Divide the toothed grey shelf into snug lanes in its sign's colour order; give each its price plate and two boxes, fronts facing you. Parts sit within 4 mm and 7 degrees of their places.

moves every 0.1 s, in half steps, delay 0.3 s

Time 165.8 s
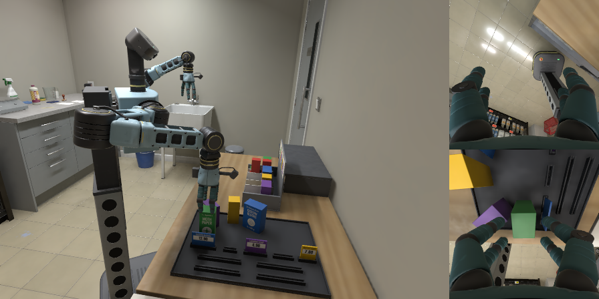C520 R496615427499600500492500400055t518464630i519535631m481535631r481465631e426547399 L450557632500600500543500410112t519566631i519434631m481434631r481566631e382536636

R498500501
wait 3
R498512501
R498524501501502497500
R498534501
R499536498t500506500i500494500m500494500r500506500
R499528498t500501500i500498500m500498500r500502500
Rt500505500i500492499m500492499r500508499
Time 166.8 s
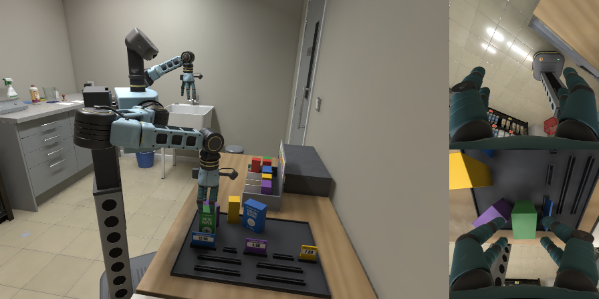C520 R496617427500600500491500400055t518464630i519535631m481535631r481465631e426547398 L450557632500600500543500410112t519566631i519434631m481434631r481566631e382536636

Rt500504500i500495500m500495500r500505500
hold
Rt500504501i500496501m500496501r500504501
Rt500504501i500496501m500496501r500504501
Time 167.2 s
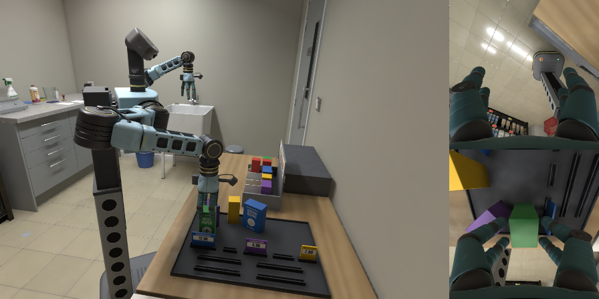C520 R496621427500600500491500400046t518468631i519530630m481530630r481469630e427546398 L450557632500600500543500410112t519566631i519434631m481434631r481566631e382536636

Rt500501500i500500501m500501500r500499500
Rt500502499i500495499m500495499r500505499
Rt500506498i500490497m500490497r500510497
R498498501t500508498i500486496m500485496r500514496
R498484501t500508498
R498464501m500487497
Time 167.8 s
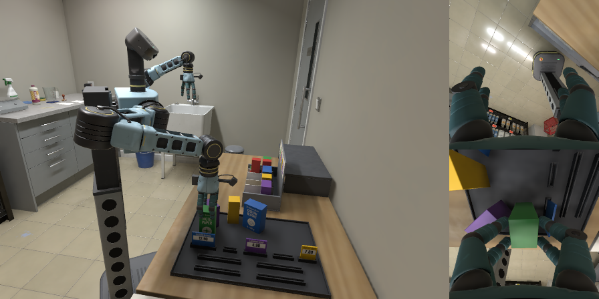C520 R496621427501600500491500400038t518472631i519526631m481527631r481473631e427546398 L450557632500600500543500410112t519566631i519434631m481434631r481566631e382536636

R497432499r500512497e484506505
R500402500
R502380503
R510370508500504500500
R524370521501512502500e544500488
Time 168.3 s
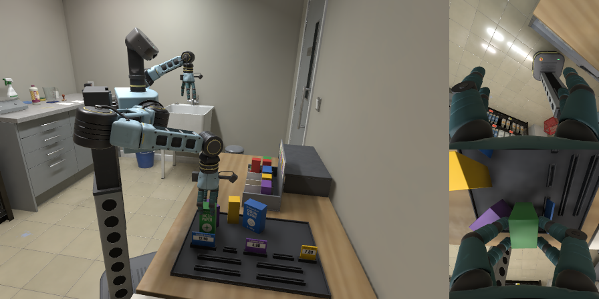C520 R496615427501600500491500400037t518473630i519526631m481526631r481473630e425547399 L450557632500600500543500410112t519566631i519434631m481434631r481566631e382536636

R543380538503520501500
R572408564503534501500
R597440587504546500500
R614468607506556499500
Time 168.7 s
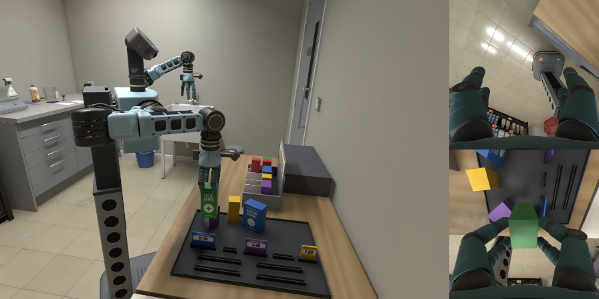C520 R498595429501600500487500401037t518473630i519526631m481526631r481473631e429546398 L449557632500600500543500410112t519566631i519434631m481434631r481566631e382536636

R619484620506562499500
R612492632507564496500
R600496641507566496500
R584498652506566494500
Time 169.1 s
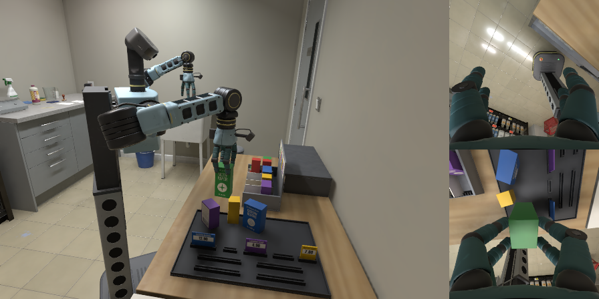C520 R513585442501600501464502407037t518473630i519526631m481526631r481473631e455546397 L450557632500600500543500410112t519566631i519434631m481434631r481566631e382536636

R571496658506566494500
R557496666506566494500e646556616
R548494669506564494500e626534625
R538496672505564493500e607500628 Le499496498
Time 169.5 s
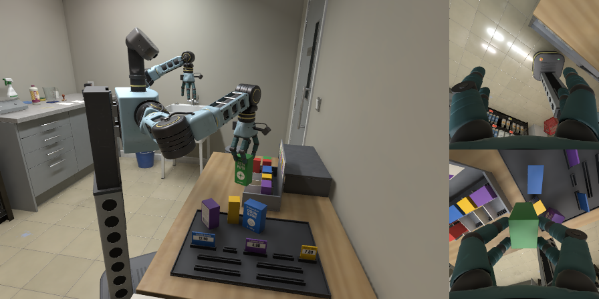C520 R528584464503600503434505425037t518473630i519526631m481526631r481473631e484556408 L450557632500600500543500410112t519566631i519434631m481434631r481566631e382536636

R532494674503564494500e591472628 Le499496498
R532494674502564492500e576452634 Le501496497
R531492672502562492500e564452641
R531494672501562490500e549446652 Le505502501
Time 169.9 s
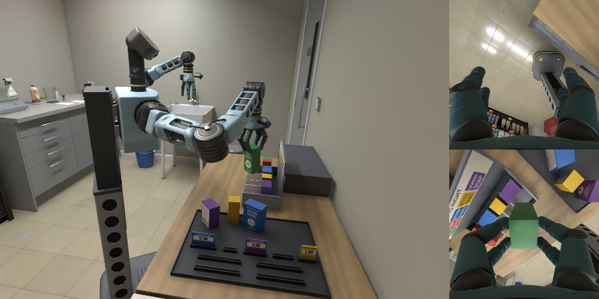C520 R537584490507600504413508452037t518473630i519526631m481526631r481473631e502559428 L450557632500600500543500410112t519566631i519434631m481434631r481566631e381536635

R530494670502562492500e535454660
R529500661502560492500
R526502644502554492500
R518512610500542493500
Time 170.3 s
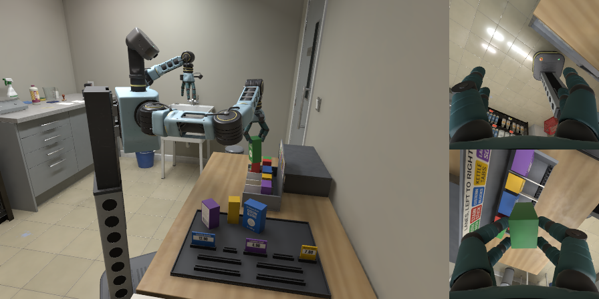C520 R542583517510599501402510484037t518473630i519526631m481526631r481473631e511551451 L450557632500600500543500410112t519566631i519434631m481434631r481566631e381536636

R512520572501528495500
R505518536
hold
hold
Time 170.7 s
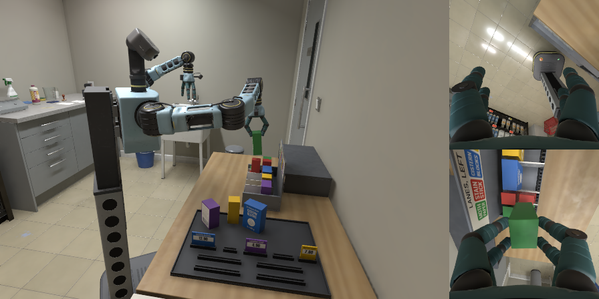C520 R546584539513599497402513511037t518473630i519526631m481526631r481473631e511548472 L450557633500600500543500410112t519566631i519434631m481434631r481566631e381536636

hold
hold
R498508497
R497520495
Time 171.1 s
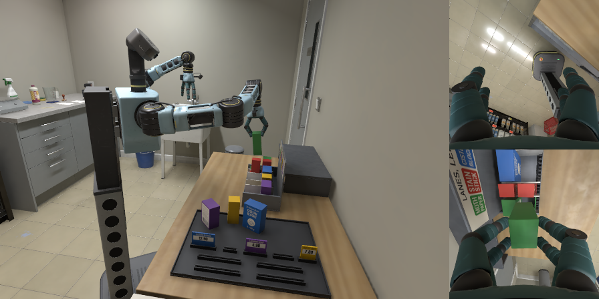C520 R546586542514599498402514516037t518473630i519526631m481526631r481473631e511549473 L450557632500600500543500410112t519566631i519434631m481434631r481566631e381536636

R499546494
R499568494
R500576496
R498568497
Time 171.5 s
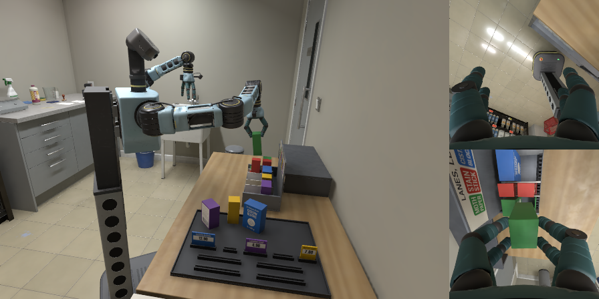C520 R546588542514599498402514516037t518473630i519526631m481526631r481473631e512550473 L450557632500600500543500410112t519566631i519434631m481434631r481566631e381536636

R498550497
R496534498
R498526497
R498526497
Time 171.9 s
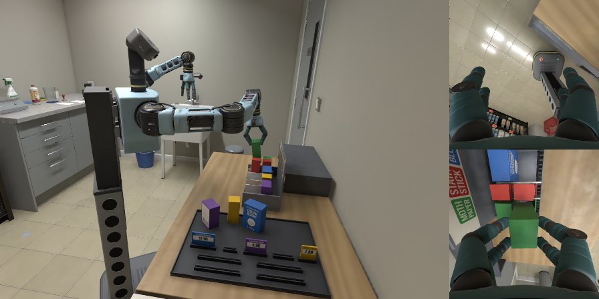C520 R546599542514599498402514516037t518473630i519526631m481526631r481473631e512555471 L450557632500600500543500410112t519566631i519434631m481434631r481566631e381536636

R498530497
R498536497
R499546498
R499554498
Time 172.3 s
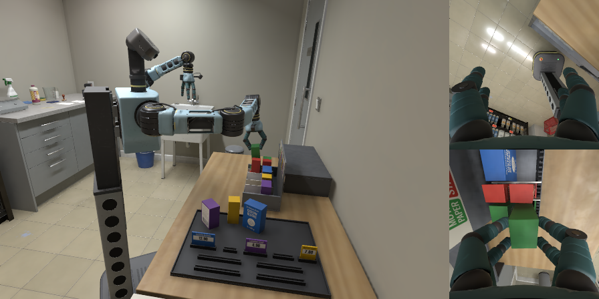C520 R546604542514599498402514516037t518473630i519526631m481526631r481473631e512557471 L450557632500600500543500410112t519566631i519434631m481434631r481566631e381536636

R499552498
R498546497
R498538497
R498528497
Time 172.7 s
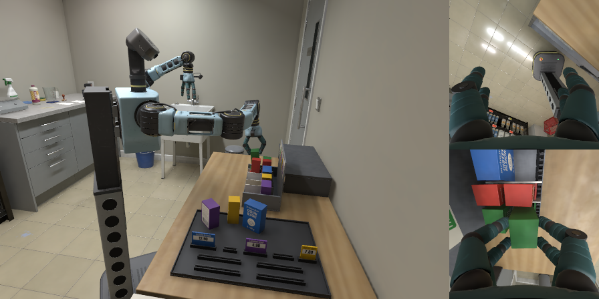C520 R546611542514599498402514516037t518473630i519526631m481526631r481473631e512560471 L450557632500600500543500410112t519566631i519434631m481434631r481566631e381536636

R498518497
hold
hold
hold
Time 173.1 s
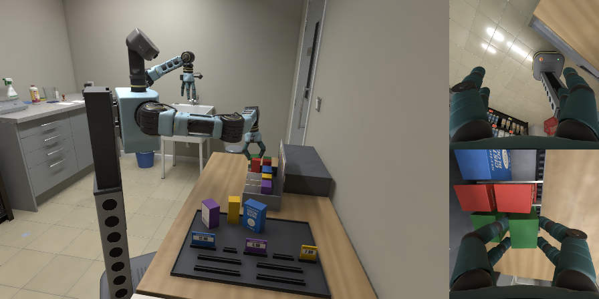C520 R546618542514599498402514516037t518473630i519526631m481526631r481473631e512563471 L450557632500600500543500410112t519566631i519434631m481434631r481566631e381536636

hold
R499500498
hold
hold
hold
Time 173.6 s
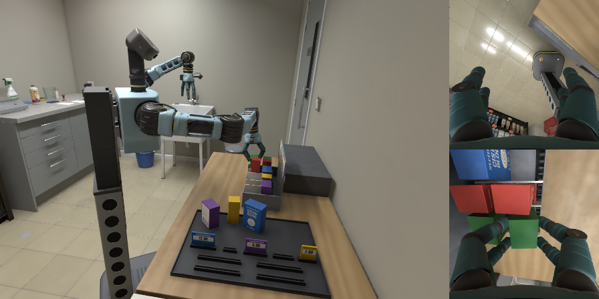C520 R546618542514599498402514516037t518473631i519526631m481526631r481473631e512563471 L450557632500600500543500410112t519566631i519434631m481434631r481566631e381536636

Rt500506499i500489497m500489497r500510498
Rt500502500i500495499m500496499r500504499
Rt500499500i500501500m500501500r500499500
Rt500497500i500503500m500503500r500497500
Rt500497500i500504500m500504500r500497500
hold
Rt500499500
Ri500502500m500502500r500499500
Rt500499500i500502500
R500496496r500499500
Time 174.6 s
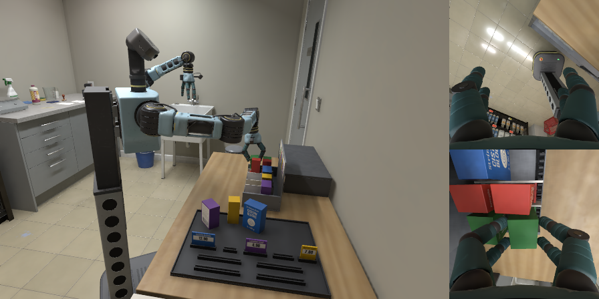C520 R546618542514599498402514516044t518469631i519529631m481530631r481470631e512563471 L450557632500600500543500410112t519566631i519434631m481434631r481566631e381536636

R500494496
R499484498
R498468497
R497440488500498500500
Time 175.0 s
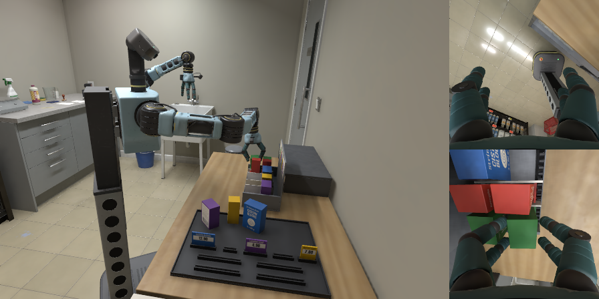C520 R546618542514599498402514516046t518468631i519531631m481531631r481469631e512563471 L450557632500600500543500410112t519566631i519434631m481434631r481566631e381536636

R496412473498492501500
R493418432498480501500
R489444386497466502500t500503500i500497500m500497500r500503500
R486478346496454505500t500512500i500488500m500489500r500511500
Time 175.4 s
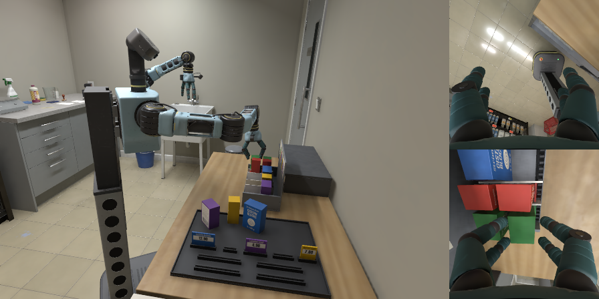C520 R546612541514599498402514515047t518468631i519531631m481531631r481469631e512560469 L450557632500600500543500410112t519566631i519434631m481434631r481566631e381536636

R485504324492446507500m500489500
R483516316492444507500t500511500i500488500m500489500r500511500
R482522314491442505500t500501500i500498500m500499500r500501500
R483524316491442505500t500504499i500494498m500494498r500506498
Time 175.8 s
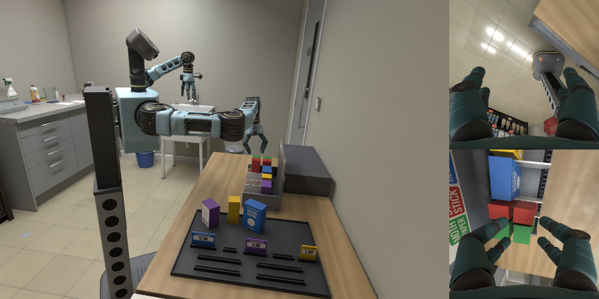C520 R545604524514599499401514497035t518475631i519526631m481526631r481474631e511558449 L450557632500600500543500410112t519566631i519434631m481434631r481566631e381536636

R484524315490442503500t500504500i500496500m500496500r500504500
R492524315489442504500t500504501m500496501r500503501
R499524315490442503500t500502501m500498501r500502501
R513526316489440502500t500501500i500499500m500499500
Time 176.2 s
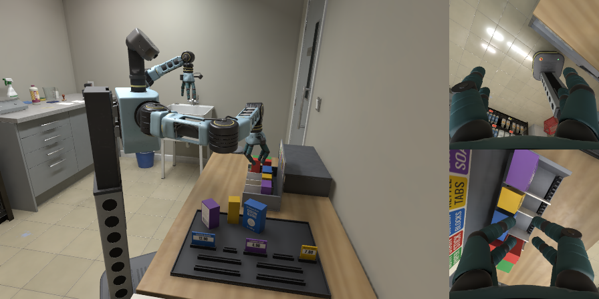C520 R543607496512599499407511466020t518481630i519518630m481519630r481481630e500559425 L450557632500600500543500410112t519566631i519434631m481434631r481566631e381536636

R524524319489440502500t500505498i500493498m500493498r500507498
R539524320490440499500t500501500i500500501m500499500r500502500
R550522323490442499500i500501501
R560522326489442497500t500498501i500503501r500498501
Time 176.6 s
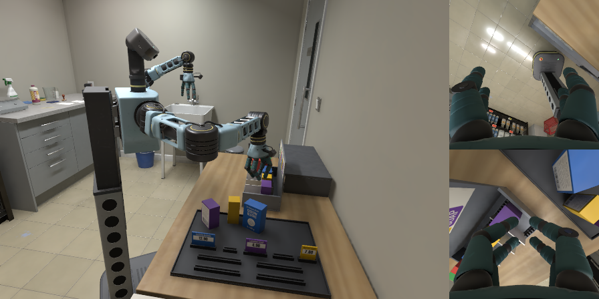C520 R544611467511599498422508438014t518485631i519515631m481516631r481484631e485558409 L450557632500600500543500410112t519566631i519434631m481434631r481566631e382536636

R568522331489442497500
R572522333491442496500
R574524334493442495500
R571532343492444493500
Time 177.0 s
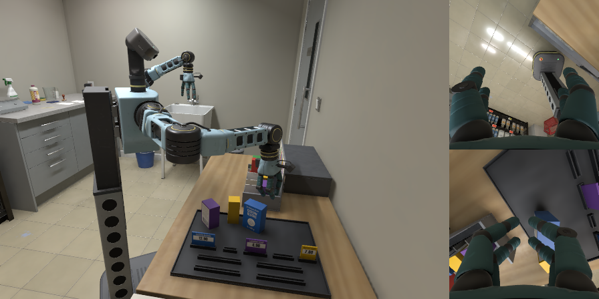C520 R552615439512599497446504416013t518486631i519515631m481515631r481486631e478557405 L450557632500600500543500410112t519566631i519434631m481434631r481566631e382536636

R564542356492450493500
R547548394492462493500
R529550434
R513540471
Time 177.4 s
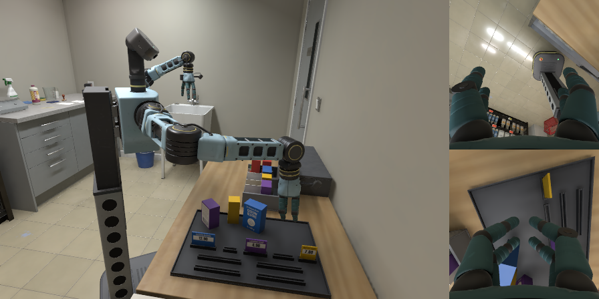C520 R564619414514599498474502403014t518485631i519515631m481515631r481485631e481558407 L450557632500600500543500410112t519566631i519434631m481434631r481566631e382536636

R504524491498496497500
R500508500499498498500
hold
hold
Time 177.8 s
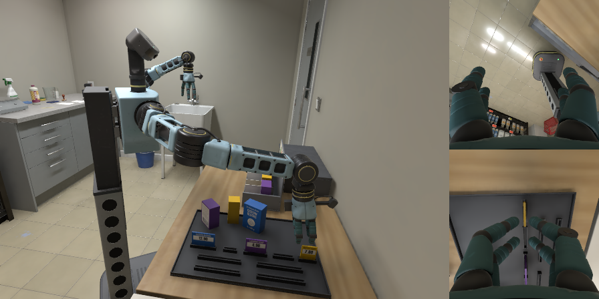C520 R569626402517599498487500401014t518485631i519515631m481515631r481485631e484560409 L450557632500600500543500410112t519566631i519434631m481434631r481566631e382536636

hold
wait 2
R497498502
hold
hold
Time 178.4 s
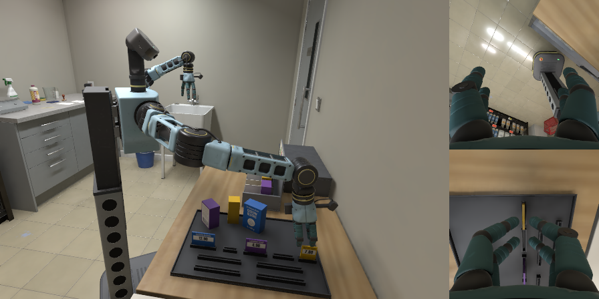C520 R570627403517599498487500401014t518485631i519515631m481515631r481485631e485560409 L450557632500600500543500410112t519566631i519434631m481434631r481566631e382536636

hold
R498512501
R498528501
R498542501
R498544501t500505500i500495500m500496500r500505500
R498532501
R498518501t500505500i500495500m500496500
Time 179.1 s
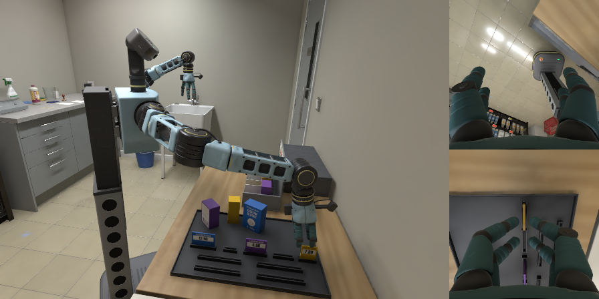C520 R569630403517599498487500401014t518485631i519515631m481515631r481485631e485561410 L450557632500600500543500410112t519566631i519434631m481434631r481566631e382536636

Rt500505500i500495500m500496500r500505500
Rt500505500i500495500m500496500r500505500
Rt500505500i500495500m500496500
Rt500500499i500500499m500496500r500504500
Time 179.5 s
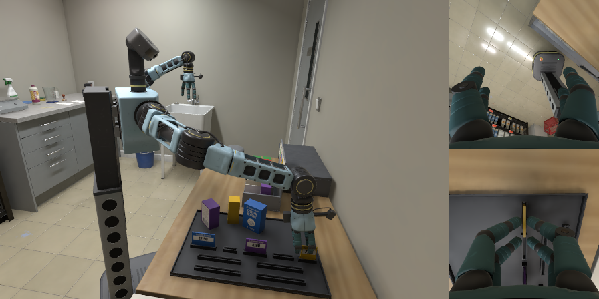C520 R570635403517599498487500401004t518490631i519510631m481511631r481489631e486562410 L450557632500600500543500410112t519566631i519434631m481434631r481566631e382536636

Rt500501499i500497499r500501500
Rt500505498i500492497m500496498r500505498
Rt500509497i500487495m500491495r500510495
R497496499t500511495i500485493m500488493r500513493
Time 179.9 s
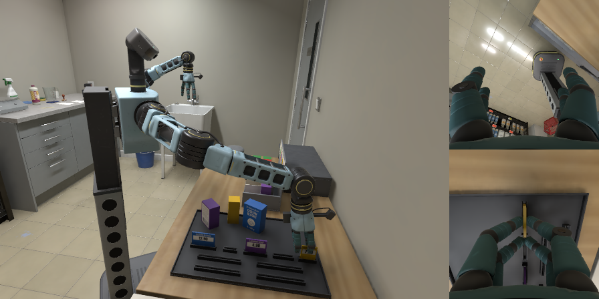C520 R570635403517599498487500401001t518492631i519510632m481507631r481493631e486562410 L450557632500600500543500410112t519566631i519434631m481434631r481566631e382536636

R497482499m500489494r500512494
R496462505t500509496
R487440533502506499500
R476426565500514500500
R462426606500524500500
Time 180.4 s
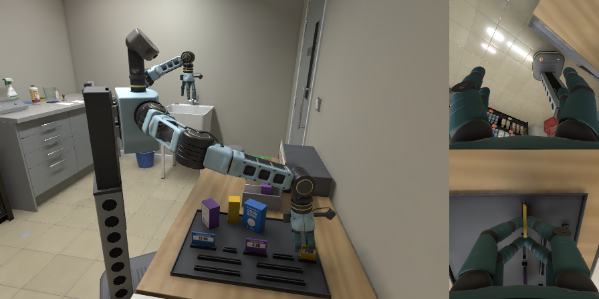C520 R570633403517599498487500401000t518494631i519509632m481506630r481495630e486562410 L450557632500600500543500410112t519566631i519434631m481434631r481566631e382536636

R451432635500530500500
R445442655500534500500
R442448663500536500500
R442452666501536502500
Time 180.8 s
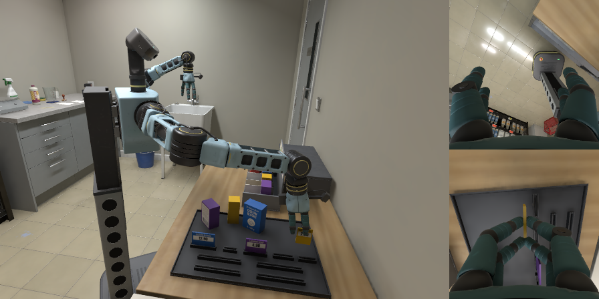C520 R565622416517598496477500403000t518494631i519509631m481506630r481495630e481558406 L450557632500600500543500410112t519566631i519434631m481434631r481566631e382536636

R442452666501536502500
R442454666501536502500
R442454666501536502500
R442454666501536502500e569510555
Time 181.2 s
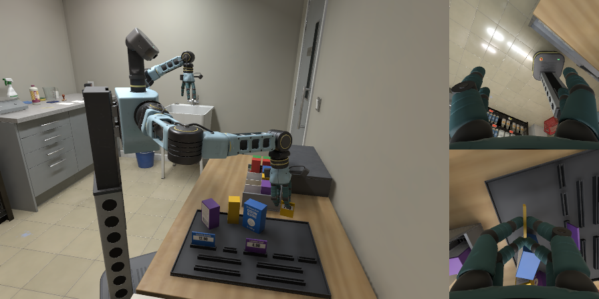C520 R556614442516598492459500409000t518494631i519509631m481506630r481495630e481558407 L450557632500600500543500410112t519566631i519434631m481434631r481566631e382536636

R442452666501536502500e578504570
R442452666501536502500e581506583
R443454665500536500500e585506601
R443470661500536500500e579508607
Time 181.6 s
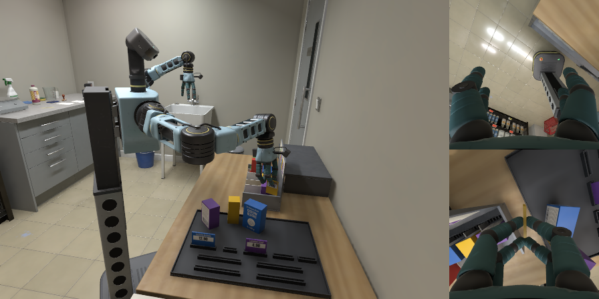C520 R547607467514598489442500419000t518494631i519509631m481506630r481495630e491559414 L450557632500600500543500410112t519566631i519434631m481434631r481566631e382536636

R448492649500534500500e569510610
R458534615503526501500
R472570574503516501500
R484582537503508501500
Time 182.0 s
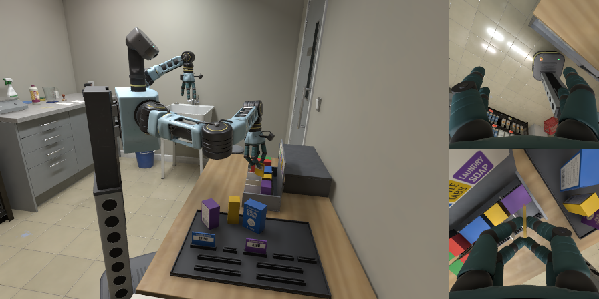C520 R539602493512598486427500431000t518494631i519509631m481506630r481495630e503560430 L450557632500600500543500410112t519566631i519434631m481434631r481566631e381536636

R492572514
R497546502
hold
hold
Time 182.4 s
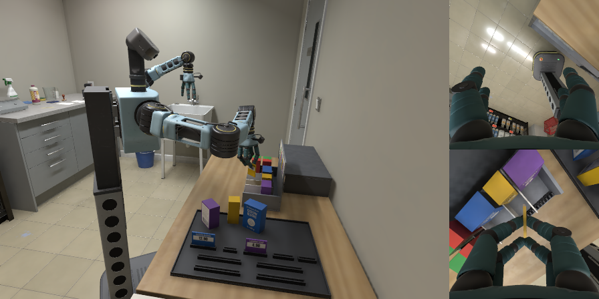C520 R535613503511598486422500437000t518494631i519509631m481506630r481495630e506565437 L450557632500600500543500410112t519566631i519434631m481434631r481566631e381536636

hold
hold
hold
hold
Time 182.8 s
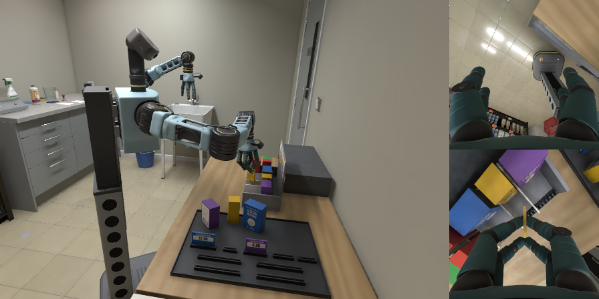C520 R535616503511599487422500437000t518494631i519509631m481506630r481495630e506566437 L450557632500600500543500410112t519566631i519434631m481434631r481566631e381536636

hold
R498500497
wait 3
R500510496498502501500
R502522496499504503500
R502536496499508503500
R502544499498518501500
R503538501500544500500
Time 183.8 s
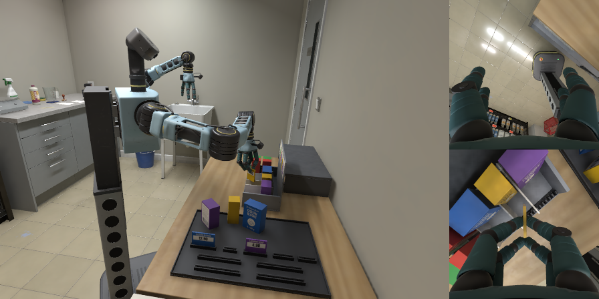C520 R535616502510599486422500437000t518494631i519509631m481506630r481495630e506566437 L450557632500600500543500410112t519566631i519434631m481434631r481566631e381536636

R504530502500574500500
R506522503500600500500
R507518505500612500500
R506518503499600498500
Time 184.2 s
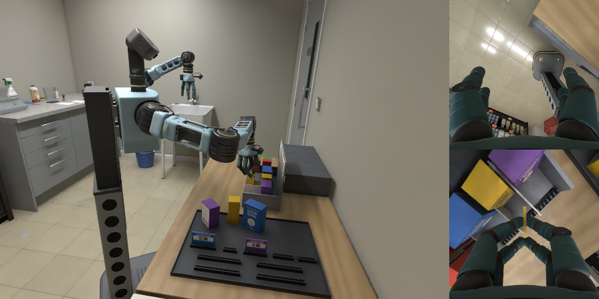C520 R536623502507599485414498449000t518494631i519509631m481506630r481495630e506569439 L450557632500600500543500410112t519566631i519434631m481434631r481566631e381536636

R504520502499578498500
R500524500499546498500
R497530499500524500500
R497532499
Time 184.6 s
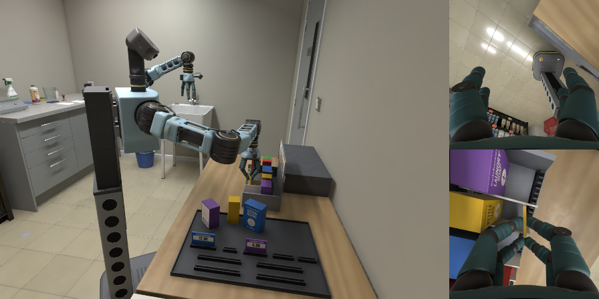C520 R537626503498599483400498502000t518494631i519509631m481506630r481495630e507571443 L450557632500600500543500410112t519566631i519434631m481434631r481566631e381536636

R497530499
R499526498
R499522498
R499514498
